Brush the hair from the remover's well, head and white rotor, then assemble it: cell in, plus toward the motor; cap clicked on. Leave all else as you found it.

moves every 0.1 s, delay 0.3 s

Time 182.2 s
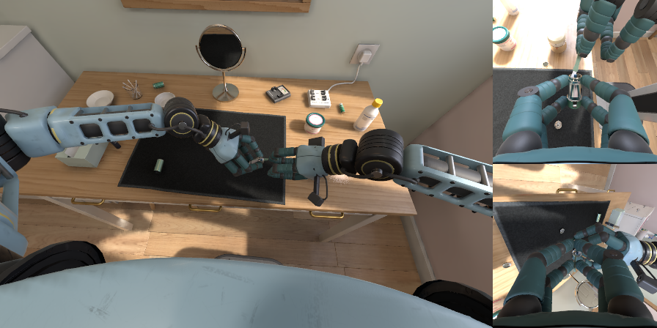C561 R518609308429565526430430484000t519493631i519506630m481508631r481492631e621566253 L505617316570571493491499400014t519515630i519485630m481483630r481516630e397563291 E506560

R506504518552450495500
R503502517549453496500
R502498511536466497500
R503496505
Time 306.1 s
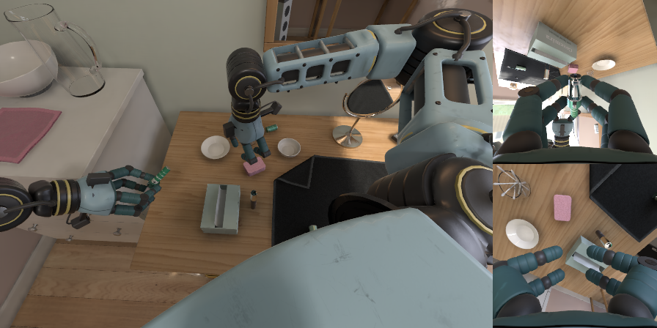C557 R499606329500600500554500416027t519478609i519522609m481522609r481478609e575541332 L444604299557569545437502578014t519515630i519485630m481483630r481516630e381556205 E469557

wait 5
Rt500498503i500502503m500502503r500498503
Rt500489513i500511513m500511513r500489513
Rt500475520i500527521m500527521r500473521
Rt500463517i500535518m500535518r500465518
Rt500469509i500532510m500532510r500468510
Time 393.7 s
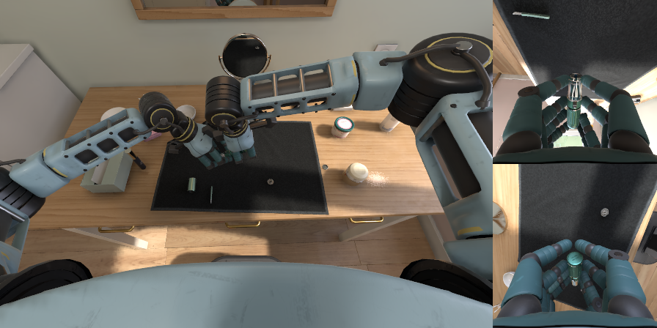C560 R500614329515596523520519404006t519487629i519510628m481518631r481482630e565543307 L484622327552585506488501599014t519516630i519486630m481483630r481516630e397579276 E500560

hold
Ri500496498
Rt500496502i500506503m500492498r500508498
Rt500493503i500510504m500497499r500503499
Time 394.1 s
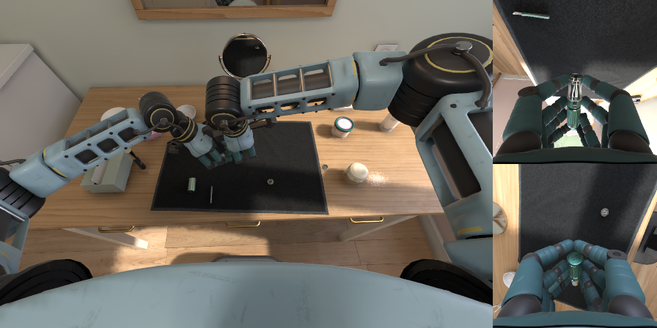C560 R500614329515596523520519404000t519492627i519504626m481517631r481483630e565543307 L484622327552585506488501599014t519516630i519486630m481483630r481516630e397579276 E500560

Rr500503499
Rt500501499i500499499m500489496r500511496
Rt500508497i500489495m500481493r500518493
Rt500508496i500488494m500481492
Rt500505498i500492496r500518493
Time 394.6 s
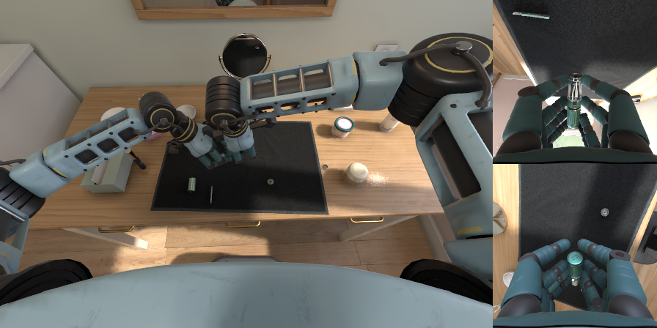C560 R500614329515596522520519404010t519486630i519512629m481518631r481482630e565543307 L484622327552585506488501599014t519516630i519486630m481483630r481516630e397579276 E500560

Ri500496498 Li501527485m501530484r501469482
Rt500496502i500505502m500492497r500508497
Rt500493503i500510504m500497499r500503499
hold
Rt500501499i500499500m500489496r500511496
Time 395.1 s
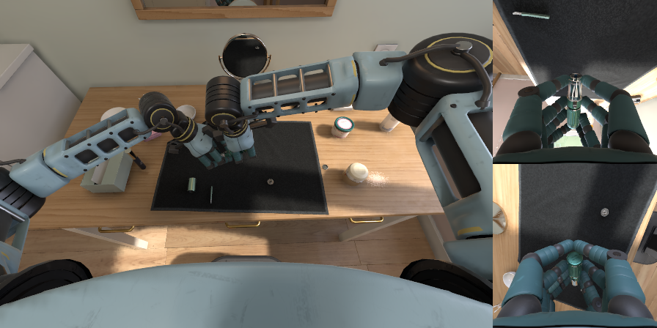C560 R500614329515596523520519404000t519492627i519505626m481517631r481483630e565543307 L484622328552585506488501599014t519516630i519486630m481483630r481516630e397579276 E500560

Rt500508496i500489495m500482492r500518493
Rt500506497i500491496m500484494r500515494
Rt500496501i500503501m500494498r500506498
Rt500486503i500517504m500505500r500495500
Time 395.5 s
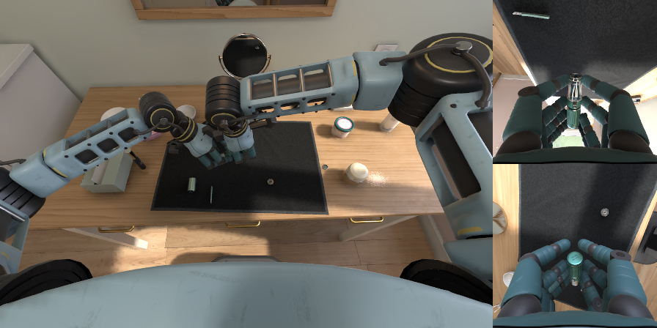C560 R500614329515596523520519404003t519489628i519508627m481517630r481483630e565543307 L484622327552585506488501599014t519516630i519486630m481483630r481516630e397579276 E500560

Rt500484504i500520505m500508501r500492501
Rm500509501r500491501
Rt500495501m500506501r500494501
Rm500502500r500498500
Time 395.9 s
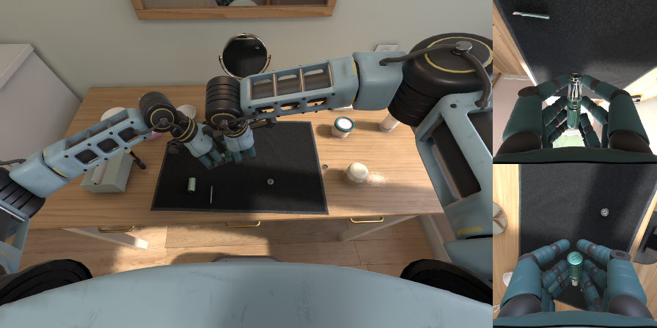C560 R500614329515596523520519404016t519482629i519514629m481519630r481481630e565543307 L484622327552585506488501599014t519516630i519486630m481483630r481516630e397579276 E500560

hold
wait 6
R503496499498499502500 L504499499500501493500
R506492499497498505500 L508499499500502485500
R508490499496498507500 L510498500501502480500
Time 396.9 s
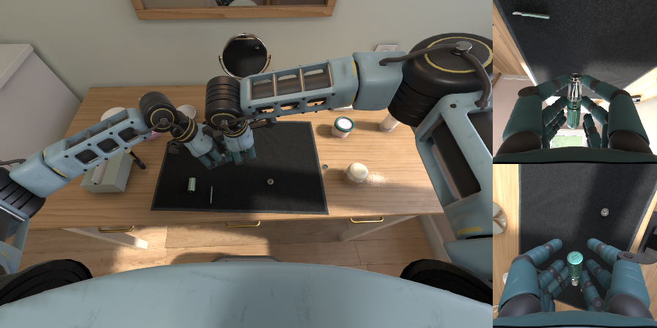C560 R500614329515596522520519404035t519475631i519525631m481525631r481475631e565543307 L484622327552585506488501599014t519516630i519486630m481483630r481516630e397579276 E500560

R508490499495498507500 L511498500501502478500
R508491500494498507500 L511498500501502477500
R506491500494495506500 L511499500501503477500
R505492503494477504500 L510499500501503477500
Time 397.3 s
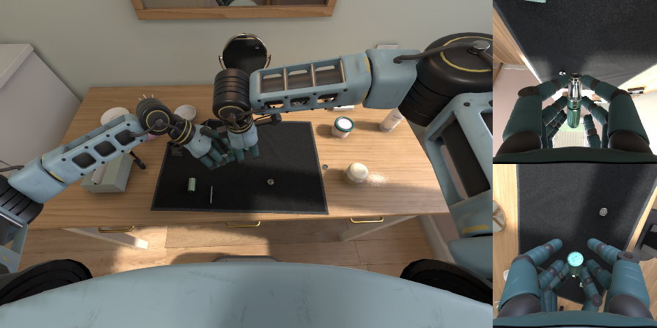C560 R501612329510598519521517404035t519475631i519525631m481525631r481475631e569543307 L487622327565576504490503599014t519516630i519486630m481483630r481516630e396580273 E500560

R503492506494457501500 L511499500501502478500
R501492507495441501500e508498498 L511499500500502478500t499484494i501527486m501530484r501469482
R499493507496435501500 L512499500500502478500i501527486m501530484r501469482
R497493506497434502500 L512499500501502477500i501527486m501530484r501469482
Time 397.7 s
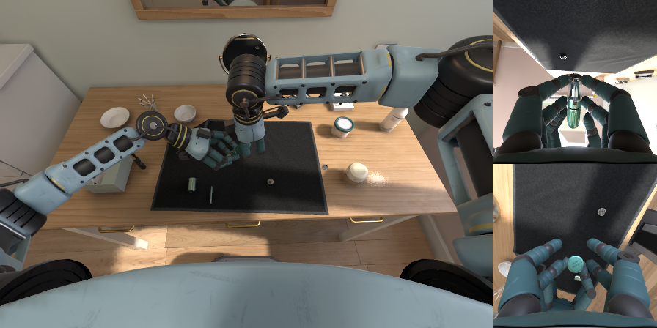C560 R503609330502599513534512407035t519475631i519525631m481525631r481475631e575543306 L491621328583556502495504600014t519516630i519486630m481483630r481516630e396585268 E500560

R495494505499434503500 L512499500501502477500i501527485m501530484r501469482
R495494503501434504500 L511499500501502477500
R494495501502434505500 L511499499501502479500
R493496498504434504500 L508499499501501485500
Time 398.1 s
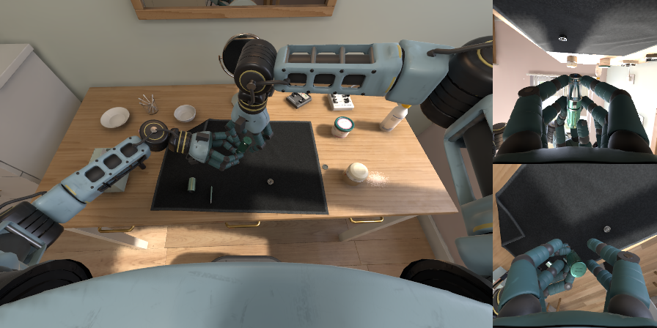C560 R502607332494600506588508453035t519475631i519525631m481525631r481475631e578542305 L495620328594533500498504600014t518516630i519486630m481483630r481516630e400592265 E500560

R492497496507433502500
R491498494509433501500
R492499492510433500500
R494499491510433500500
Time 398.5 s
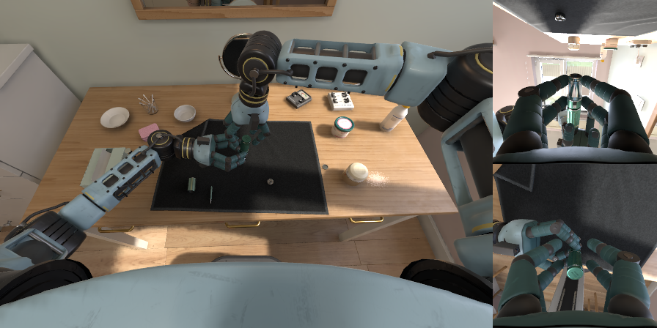C560 R499605332487599500595513528035t519475631i519525631m481525631r481475631e578545305 L498619328599511499501503600014t518516630i519486630m481483630r481516630e407599263 E500560

R496500490509437500500
R497499493506455500500
R499500496503476500500
R500499498501491500500
